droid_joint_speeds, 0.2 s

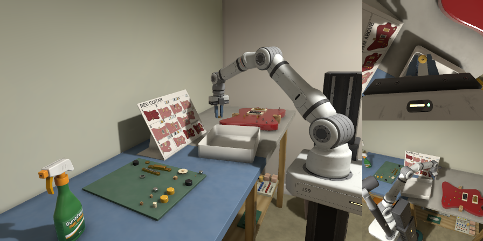R joints 111 44 69 0 67 -163, -181 -615 124, 0 0 -100, -78 62 0, 20. Torso joints 513. Base. Camera 1070 126 501, -74 -62 -26, -63 78 -5

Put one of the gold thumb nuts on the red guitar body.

[0.06, 0.08, -0.12, 0.01, 0.05, -0.15, 0.87, 0.000, 0.000, 0.000, 0.00]
